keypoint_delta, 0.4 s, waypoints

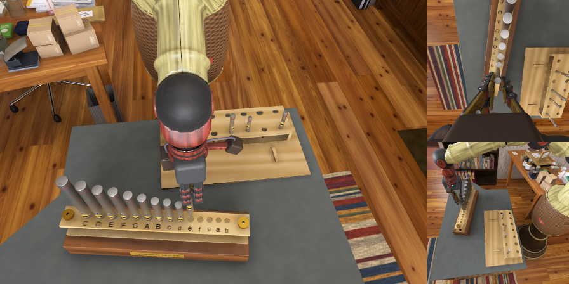R -34 590 292, 0 100 0, -16 0 99, 15. Camera 860, 2 81 59, 100 -2 0

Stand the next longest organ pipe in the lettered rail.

R499517500498500514503500485
